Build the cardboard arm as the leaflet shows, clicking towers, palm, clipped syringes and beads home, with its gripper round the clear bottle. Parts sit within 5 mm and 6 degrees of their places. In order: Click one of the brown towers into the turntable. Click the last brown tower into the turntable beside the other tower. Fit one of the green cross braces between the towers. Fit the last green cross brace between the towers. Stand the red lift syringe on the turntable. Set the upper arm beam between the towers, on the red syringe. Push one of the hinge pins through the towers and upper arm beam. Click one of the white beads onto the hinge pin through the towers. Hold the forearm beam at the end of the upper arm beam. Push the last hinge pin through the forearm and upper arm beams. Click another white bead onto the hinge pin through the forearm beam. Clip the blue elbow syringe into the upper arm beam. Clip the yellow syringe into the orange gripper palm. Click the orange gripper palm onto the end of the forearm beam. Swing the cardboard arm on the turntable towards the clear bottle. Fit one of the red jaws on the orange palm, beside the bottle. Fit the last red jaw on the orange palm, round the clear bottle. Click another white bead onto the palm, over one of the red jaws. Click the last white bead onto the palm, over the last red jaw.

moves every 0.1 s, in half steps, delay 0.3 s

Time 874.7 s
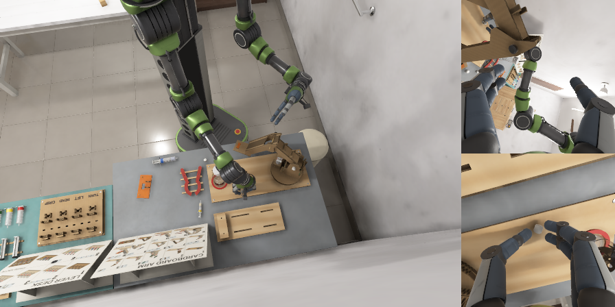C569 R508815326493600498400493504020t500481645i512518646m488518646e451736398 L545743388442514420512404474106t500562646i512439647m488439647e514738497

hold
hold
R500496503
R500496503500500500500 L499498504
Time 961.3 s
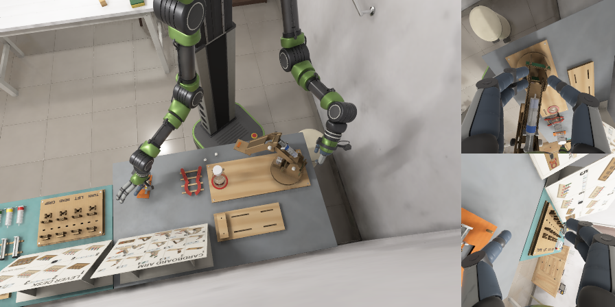C569 R374802319439553441462415463088t500447645i512552647m488552647e450738416 L586759350497600494470493405030t500524645i512477646m488477646e562724449

R495500517474562469500
R498502517474560469500
R498502517476560467500
R501504517476560467500
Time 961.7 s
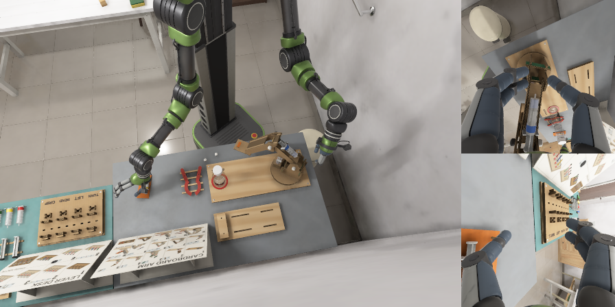C569 R373802322430556456440420495088t500447645i512552647m488552647e449738415 L586759350497600494470493405030t500524645i512477646m488477646e562724449

R504504517477560466500
R508504518477560466500
R509504517478560464500
R513504515480560463500
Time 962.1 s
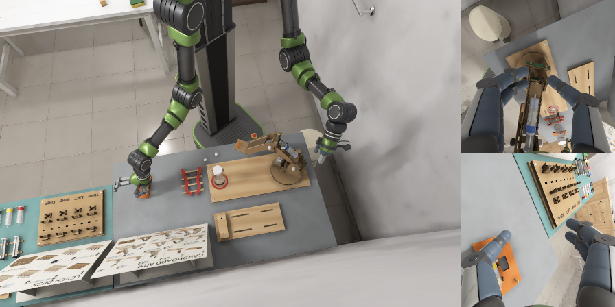C569 R372803325428564471430433525088t500447645i512552647m488552647e449738415 L586760350497600494470493405030t500524645i512477646m488477646e562724449

R515504513480558463500
R518504513481558461500
R520504513481558461500
R523504513482558460500
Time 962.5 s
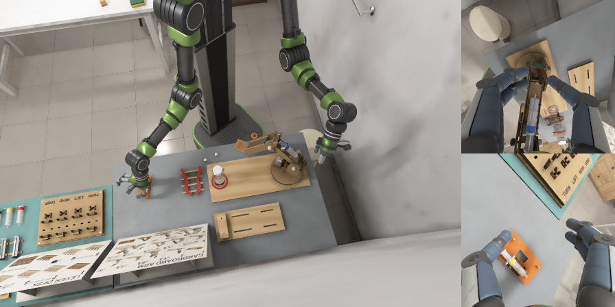C569 R375805328438577489434456560088t500447645i512552647m488552647e448738414 L586759350497600494470493405030t500524645i512477646m488477646e562724449

R525506514482558460500
R526506513484558458500
R526506513485556457500
R528506514487556458500
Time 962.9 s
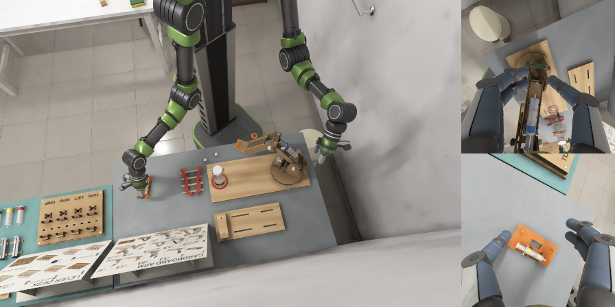C569 R379806330455589499451477584088t500447645i512552647m488552647e447738413 L586760350497600494470493405030t500524645i512477646m488477646e562724449

R529508516488556457500
R531508517489556455500
R529508518489554458500
R520504513493538469500
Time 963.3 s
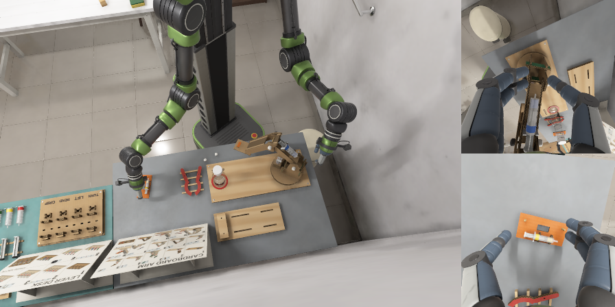C569 R383807332476597502475492596088t500447645i512552647m488552647e446738413 L586760350497600494470493405030t500524645i512477646m488477646e562724449

hold
hold
R500498503
hold
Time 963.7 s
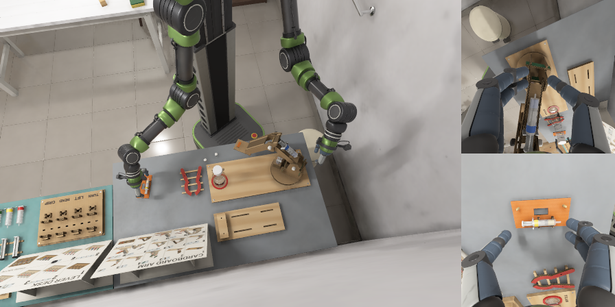C569 R388809334500600500502500600088t500447645i512552647m488552647e446738415 L586759350497600494470493405030t500524645i512477646m488477646e562724449

hold
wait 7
R500530503500502500500
R500558503
R500566503499502499500
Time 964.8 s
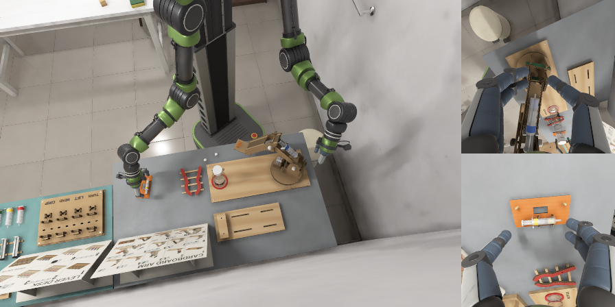C569 R388809334500600500503500600088t500447645i512552647m488552647e446738415 L586760350497600494470493405030t500524645i512477646m488477646e562724449

R500550503
R500528503
hold
R500502503
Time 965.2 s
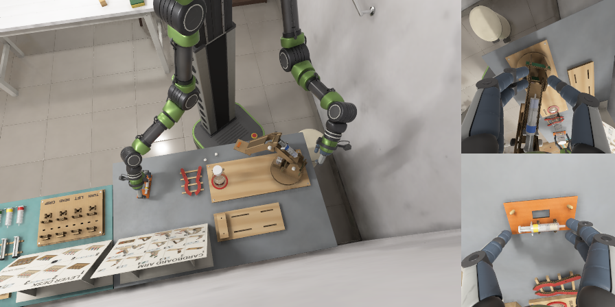C569 R388818334501600500504500600088t500447645i512552647m488552647e444737413 L586760350497600494470493405030t500524645i512477646m488477646e562724449

hold
hold
hold
hold
hold
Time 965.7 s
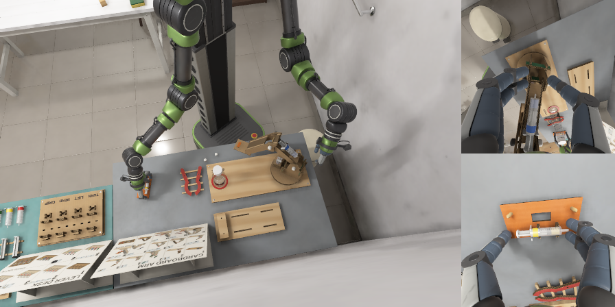C569 R388820334500600500504500600088t500447645i512552647m488552647e444737412 L586760350497600494470493405030t500524645i512477646m488477646e562724449

Rt500504500i500496500m500496500
Rt500505500i500495500m500495500
Rt500505500i500495500m500495500
Rt500505500i500495500m500495500
Rt500505500i500495500m500495500
Rt500505500i500495500m500495500
Rt500505500i500495500m500495500
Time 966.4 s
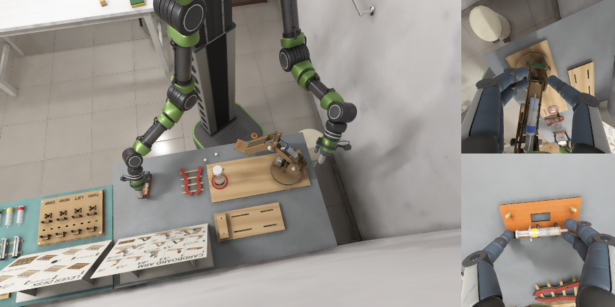C569 R388820334500600500504500600079t500452645i512548646m488548646e444737412 L586759350497600494470493405030t500524645i512477646m488477646e562724449

Rt500501500i500495500m500495500
Ri500495500m500495500
Rt500499500i500495500m500495500
Ri500495500m500495500
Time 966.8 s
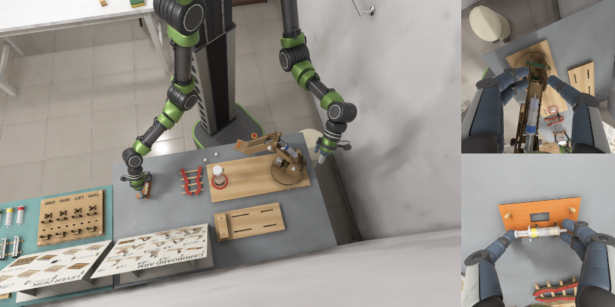C569 R388820334500600500504500600071t500456645i512544646m488543646e444737412 L586760350497600494470493405030t500524645i512477646m488477646e562724449

Ri500495500m500495500
Ri500495500m500495500
Ri500495500m500501500
Rt500503500i500499500m500499500
Rt500509500i500496500m500495500
Rt500514499i500492499m500491499
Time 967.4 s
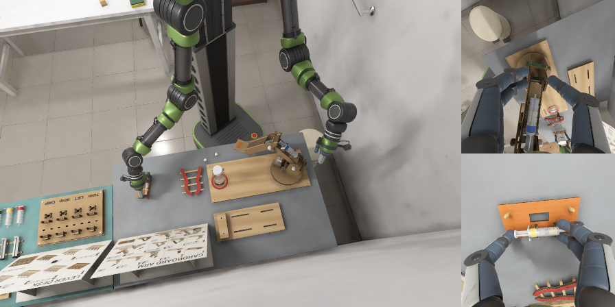C569 R388820334500600500504500600064t500456646i512537646m488537647e444737412 L586760350497600494470493405030t500524645i512477646m488477646e562724449

Rt500515499i500490499m500489499
Rt500514498i500488498m500488498
Rt500514498
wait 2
R500484503 L465518509504508498500t500504500i500496500m500496500
R501468501500498503500 L430538515507516495500
R511454497500486508500 L409550520510522492500
R527448492502470515500 L412548520510520492500
R536450490505456521500 L441532514507514495500
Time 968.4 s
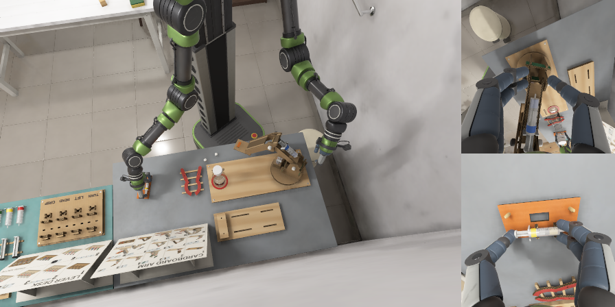C569 R388819334500600500504500600063t500457645i512537646m488536646e445737413 L583761350497600495468495405033t500526645i512475646m488476646e560724450

R542452489507450525500
R542454489508448527500
R543458491507448525500
R541458491507448525500
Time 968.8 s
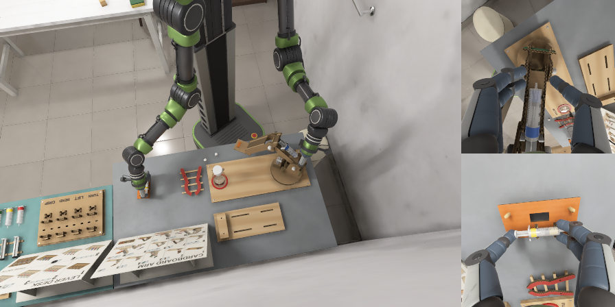C569 R392811332491600501486498599063t500457645i512537646m488536646e449738416 L570768353501600500458501409037t500528645i512473646m488473646e555726451

R538458491507448525500 L497498503
R536458490507448525500
R536458490507448525500
R536460490507448525500
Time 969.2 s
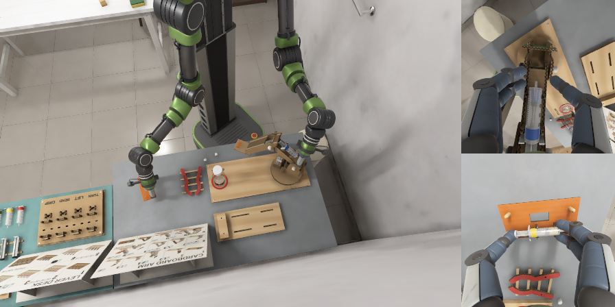C569 R399804330475597500458489590063t500457645i512537646m488536646e453739419 L570769353501600501458501409037t500528645i512473646m488473646e555726451

R535458488507446525500
R535458488507446525500
R533458487507448525500
R532456486506448527500
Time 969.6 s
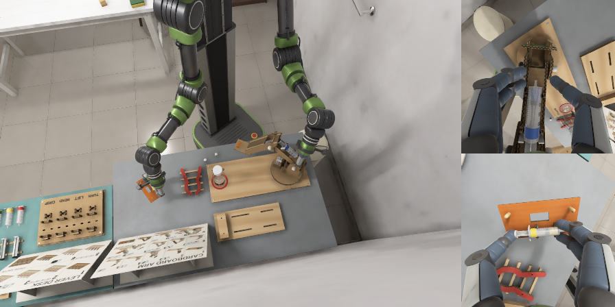C569 R405797328461592494435477572063t500457645i512537646m488536646e455739422 L569769353501600501458501409037t500528645i512473646m488473646e555726451

R530454484506448527500
R532454483506448527500
R532454483506448527500
R533454481506448527500
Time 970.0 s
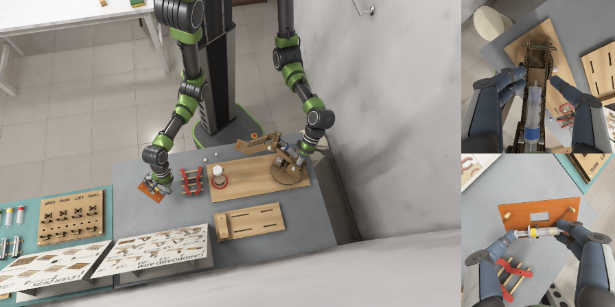C569 R410790325451585483420463548062t500457645i512537646m488536646e456739424 L570769353501600501458501409037t500528645i512473646m488473646e555726451

R534452480506448527500
R534452480504448525500
R534450480504446525500
R536450481504446525500
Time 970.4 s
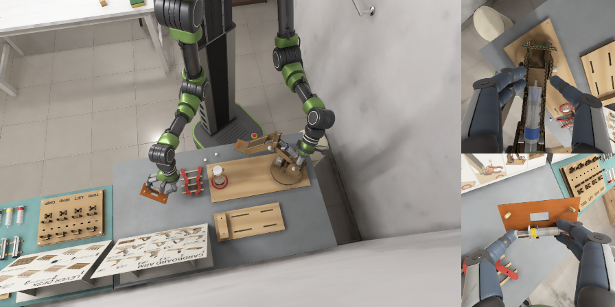C569 R416782321445577469417449521062t500457645i512537646m488536646e457739425 L569769353501600501458501409037t500528645i512473646m488473646e555726451

R537448480504448528500
R539448481504448528500
R539448481503448527500
R540448482503448527500
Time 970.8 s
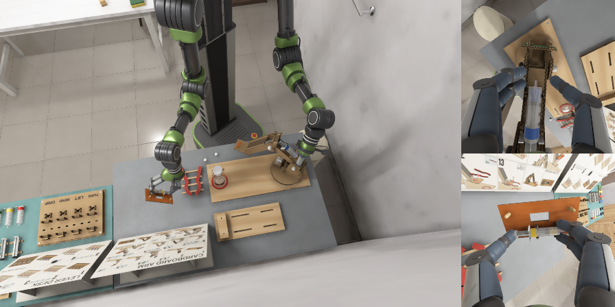C569 R422773317446570454423436494062t500457645i512537646m488536646e457739425 L569769353501600501458501409037t500528645i512473646m488473646e555726451

R543448485503448527500
R543448488504448528500
R543450491504448528500
R546450494504448528500
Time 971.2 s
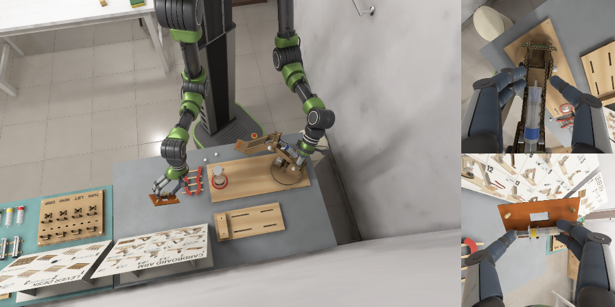C569 R429765313451562439440425471062t500457645i512537646m488536646e458739425 L570769353501600501458501409037t500528645i512473646m488473646e555726451

R548452498504448528500
R550454502506448527500
R550456505506448527500
R550460508506448527500
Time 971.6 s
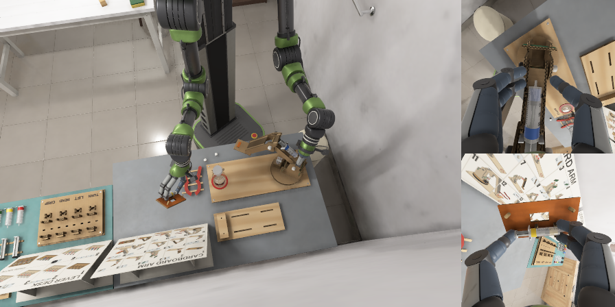C569 R437756311463557427466418454062t500457645i512537646m488536646e458739425 L569769353501600501458501409037t500528645i512473646m488473646e555726451

R552464512506448527500
R552466517507448528500
R552470523507450528500
R551474527507450528500
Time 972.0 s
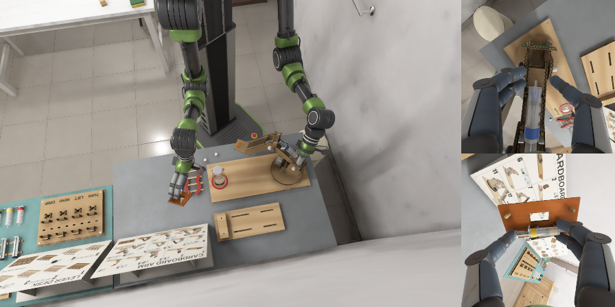C569 R446749311478554419495417445062t500457645i512537646m488536646e458739426 L569769353501600501458501409037t500528645i512473646m488473646e555726451

R551478530510448528500
R551484536510448528500
R551486539511448526500
R552492541511450526500
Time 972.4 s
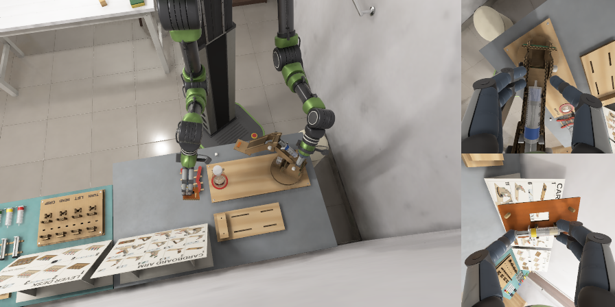C569 R455744314494556417525421445062t500457645i512537646m488536646e458739428 L570769353501600501458501409037t500528645i512473646m488473646e555726451

R550496546513450528500
R550502549513448528500
R548504549513452525500
R533504535509466517500
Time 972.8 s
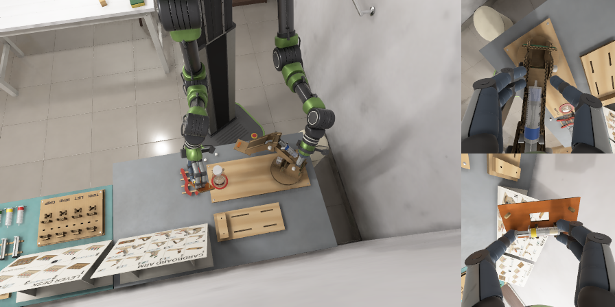C569 R464743321509561422554431452062t500457645i512537646m488536646e457739431 L569769353501600501458501409037t500528645i512473646m488473646e555726451

R517502520
hold
hold
hold
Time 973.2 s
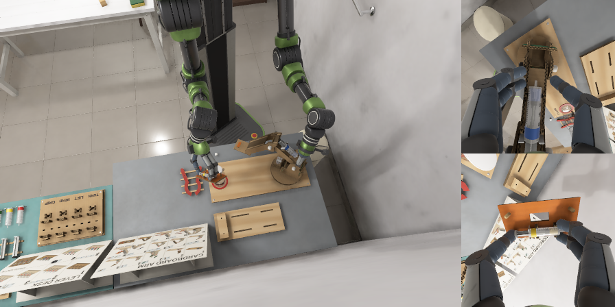C569 R471744327519568429572441463062t500457645i512537646m488536646e457739433 L570769353501600501458501409037t500528645i512473646m488473646e555726451

hold
hold
L502498504
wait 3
R517504520505482510500
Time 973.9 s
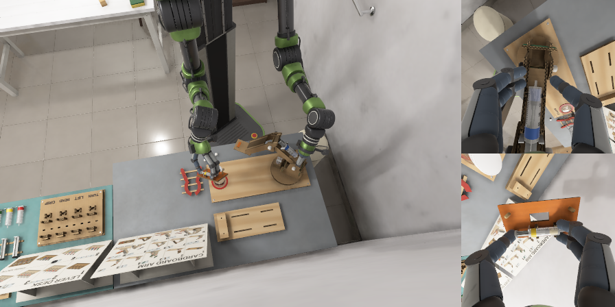C569 R472744328520569430573442464062t500457645i512537646m488536646e457739434 L570769353501600501458501409037t500528645i512473646m488473646e555726451

R532510540511466518500
R542518555514454523500
R544520559515450525500
R545524560515448525500
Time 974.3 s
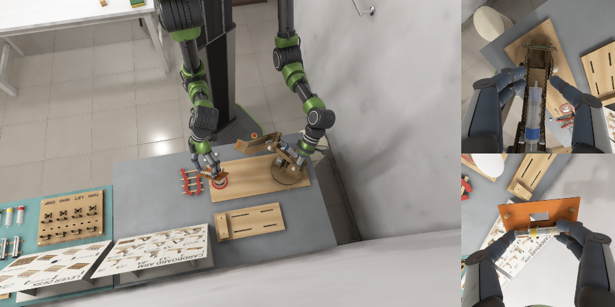C569 R474745331522571433579447469062t500457645i512537646m488536646e456739435 L570769353501600501458501409037t500528645i512473646m488473646e555726451

R544526559515448525500
R543530560515448525500
R540534560515448525500
R540536560515448525500
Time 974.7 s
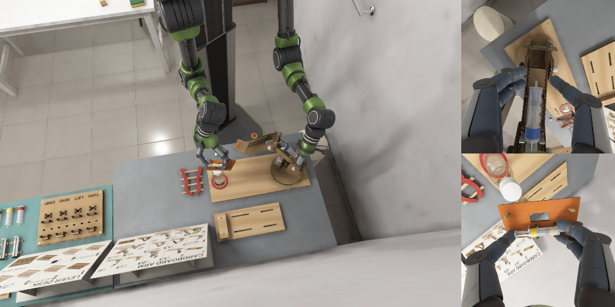C569 R482749341529580448592461491062t500457645i512537646m488536646e453739439 L570769353501600501458501409037t500528645i512473646m488473646e555726451

R540538560515448525500
R538538559515448525500
R538540559514448523500
R537542558511446524500
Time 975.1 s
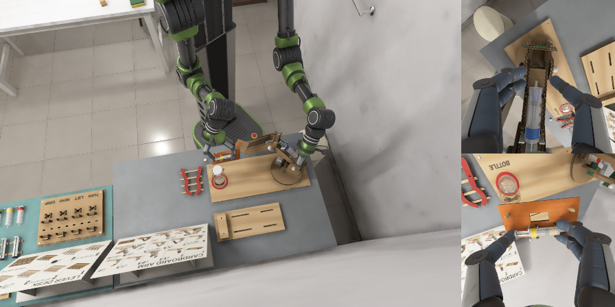C569 R489755351529589465595475517062t500457645i512537646m488536646e450738442 L570769353501600501458501409037t500528645i512473646m488473646e555726451

R537544558511446524500
R537546558511446524500
R535548559511446524500
R535550559510446522500
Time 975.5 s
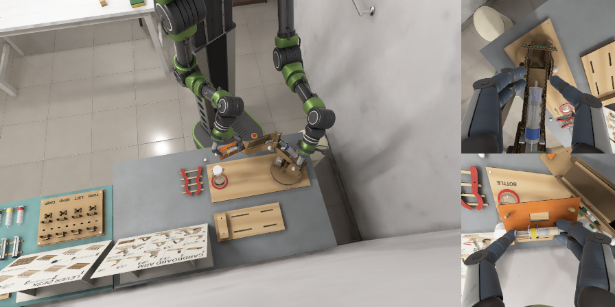C569 R495763361524595480588487545062t500457645i512537646m488536646e445737443 L570769353501600501458501409037t500528645i512473646m488473646e555726451

R538550559508446521500
R538552559508446521500
R537554558507446520500
R532562554506450517500
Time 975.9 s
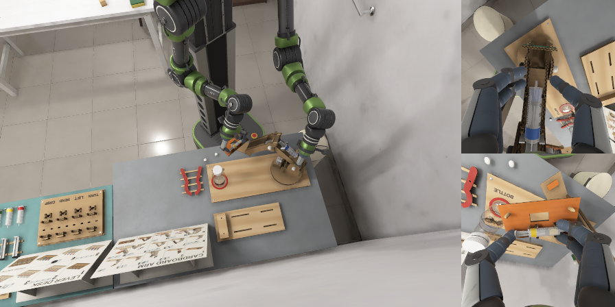C569 R501772371515599492571495570062t500457645i512537646m488536646e441737442 L570769353501600501458501409037t500528645i512473646m488473646e555726451

R528572547505458515500
R519584533503474508500
R509588517502486504500
R502566507
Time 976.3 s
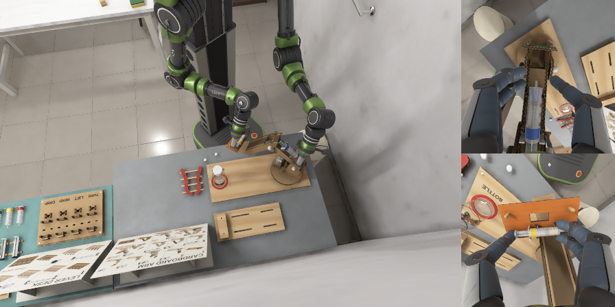C569 R507782380505600498548499588062t500457645i512537646m488536646e438736439 L570769353501600501458501409037t500528645i512473646m488473646e555726451

hold
hold
hold
hold
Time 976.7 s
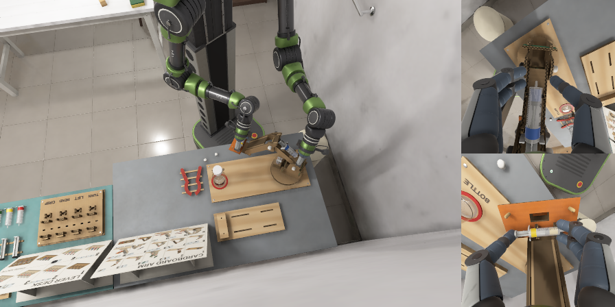C569 R508794382503600499543499590062t500457645i512537646m488536646e437736438 L570769353501600501458501409037t500528645i512473646m488473646e555726451

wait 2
R500500503 L501516501
L503530500
L504534501499500501500
L501526501
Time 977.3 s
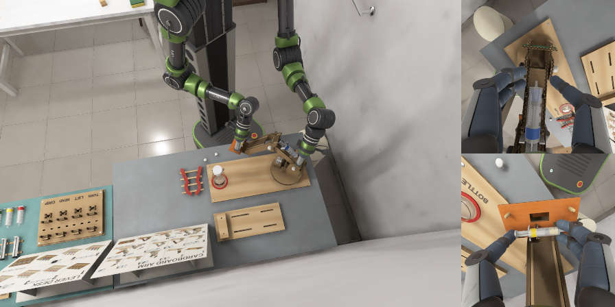C569 R508794382503600499543499590062t500457645i512537646m488536646e437736438 L570769353501600501458501409037t500528645i512473646m488473646e555726451

L500520503
L500514503
L500510503
hold
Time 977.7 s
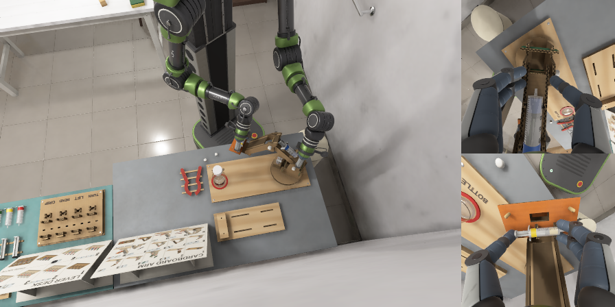C569 R508795382503600499543499590062t500457645i512537646m488536646e437736438 L570775353500600500458500409037t500528645i512473646m488473646e555727452

hold
Lm500499501
Lt500500501i500499501
hold
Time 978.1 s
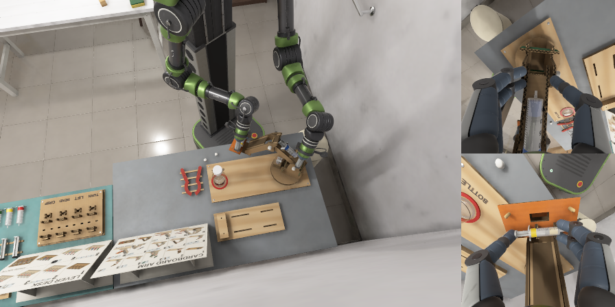C569 R508795382503600499543499590062t500457645i512537646m488536646e437736438 L570775353500600500458500409037t500528645i512473646m488473646e555726452

hold
R503512500
R504526498 Lm500499501
R506532500
R506528500
Li500499501
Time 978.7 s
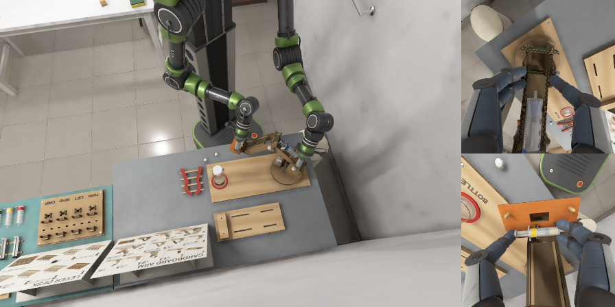C569 R508795382503600499543499590062t500457645i512537646m488536646e437736438 L570775353500600500458501409038t500528646i512473646m488473646e555726452

hold
R499502501
R499500501 Lm500499501
hold
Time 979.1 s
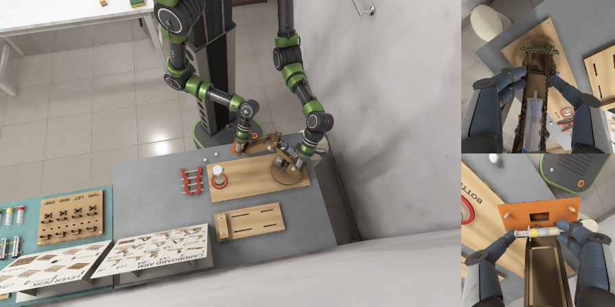C569 R509800382503600499543499590062t500457645i512537646m488536646e438737438 L570775353500600501458501409038t500528646i512473646m488473646e555726451

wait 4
R500500500
hold
hold
Li500498501
Lm500498501
hold
hold
hold
R502498504
R502498507
hold
Li500498500
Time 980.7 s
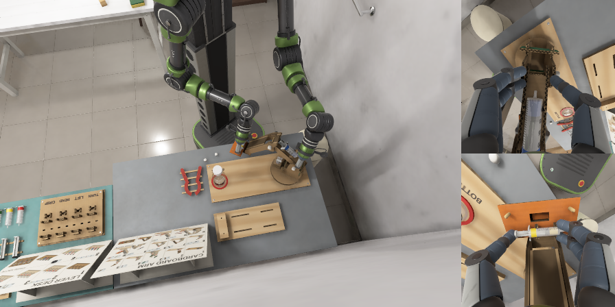C569 R509800381503600499543499590062t500457645i512537646m488536646e438737438 L570775353500600501458501409038t500528646i512473647m488473647e555726451

hold
hold
hold
hold
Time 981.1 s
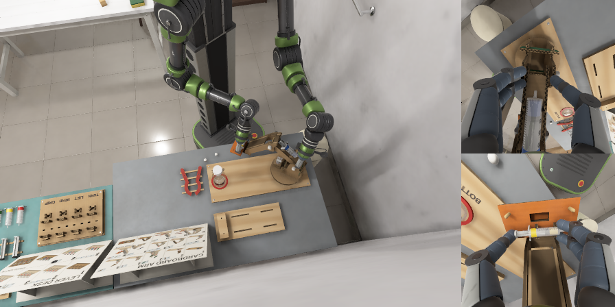C569 R509800382503600499543499590062t500457645i512537646m488536646e438737437 L570775353500600501458501409038t500528646i512473646m488473646e555726451

hold
R501502501
R501506501
R501510501
R501510501 Li500499501
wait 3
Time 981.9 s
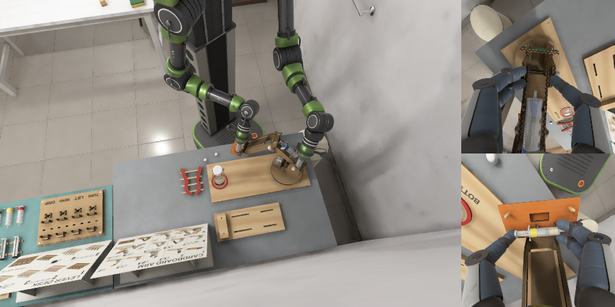C569 R509802382503600499543499590062t500457645i512537646m488536646e438737437 L570775353500600501458501409038t500528646i512473647m488473646e556726451

hold
R500506503
R500512503
Li500499500
hold
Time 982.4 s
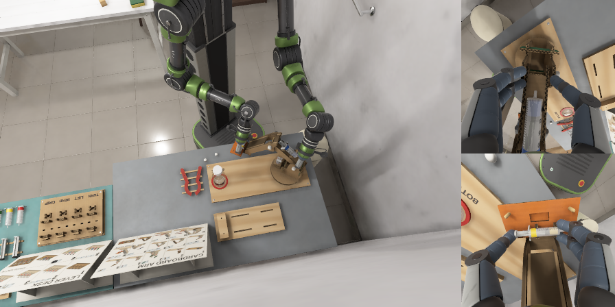C569 R509802382503600499543499590062t500457645i512537646m488536646e438737437 L570775353500600500458501409038t500528646i512473647m488473647e555726451

R499504501 Lt500500499
R499504501
hold
hold
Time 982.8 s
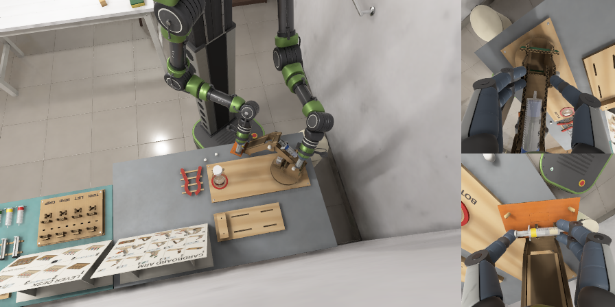C569 R509803382503600499543500590063t500457645i512537646m488536646e439737437 L570775353500600500458500409038t500528646i512473647m488473647e555726452

hold
Rt500507500i500494500m500494500
Rt500501500i500500501m500500501 Lm500498502
Rt500498500i500501500m500502500
Rt500497500i500502500m500502500
Rt500496500i500503499m500504499
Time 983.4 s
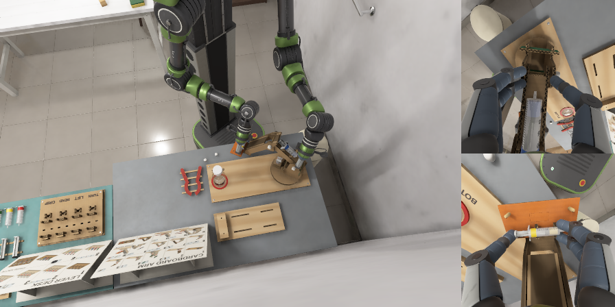C569 R509803382503600499543500590063t500457645i512537646m488536646e439737437 L570775353500600500458500409038t500528645i512473646m488473646e556726451

Rt500492501i500510500m500511500 Li500501500
Rt500489501i500511500m500515500
Rt500490500m500514500
R499504501t500493500m500507500
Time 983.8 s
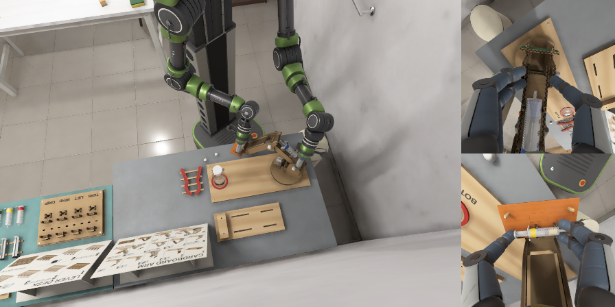C569 R509803382503600499543500590072t500453645i512542646m488541646e439737437 L570775353500600501458501409038t500528645i512472647m488473647e556726451

Rt500496500m500503500 Lm500498501
Rt500502500i500499500m500499500
Rt500509500i500495500m500494500 Lm500497501
R499496501 L500508503497502500500
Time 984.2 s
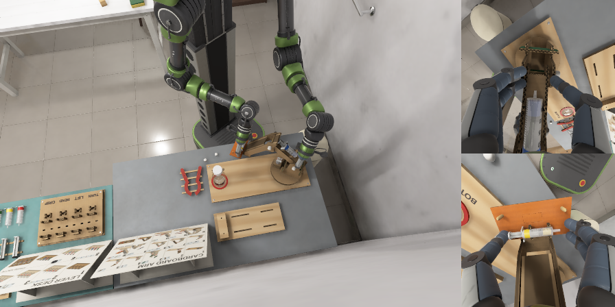C569 R509803382503600499543500591091t500443645i512549647m488553647e439737437 L570775353500600501458501409038t500528645i512473647m488473647e556726451

R499484501t500507501 L502508504494502503500
R499468501t500508500m500494500 L500508506493500505500m500498501
R499450501t500498500i500505500m500502500 L500508506494500503500
R497452503t500497500m500503500 L500510506497500500500
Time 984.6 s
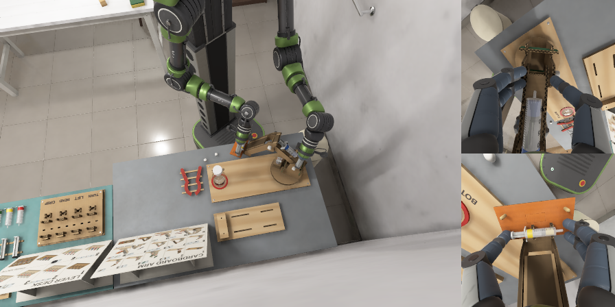C569 R509803382503600499543500590080t500450645i512545647m488548647e439737437 L570775353500600500457500410038t500528645i512473647m488473647e556726452

R497468503 L500510503503500497500i500499500m500498501
L499510501507500495500
L499508501510500495500
L499508501507500495500
